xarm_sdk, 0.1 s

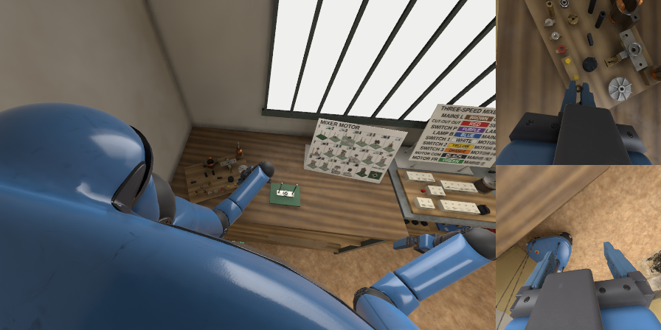R 452 -441 202, 0 0 -100, 0 -100 0, 94. L 444 284 62, -12 53 -84, 97 23 0, 12. Base. Head 30 58. Camera 90 34 922, 46 27 -85, 50 -87 0
right.set_servo_cartesian([451.6, -440.8, 201.6, -180.0, 0.0, 0.0])
right.set_gripper_position(850)
left.set_servo_cartesian([443.9, 283.9, 62.5, 179.7, -33.0, 103.7])
left.set_gripper_position(110)
base.move(0.0, 0.0, 0.0)
head.move(30.0, 58.0)

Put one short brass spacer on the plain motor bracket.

right.set_servo_cartesian([451.7, -440.8, 201.6, -180.0, 0.0, 0.0])
left.set_servo_cartesian([444.1, 283.8, 65.2, 179.8, -33.2, 103.7])
left.set_gripper_position(1)
base.move(0.1, 0.0, 0.0)
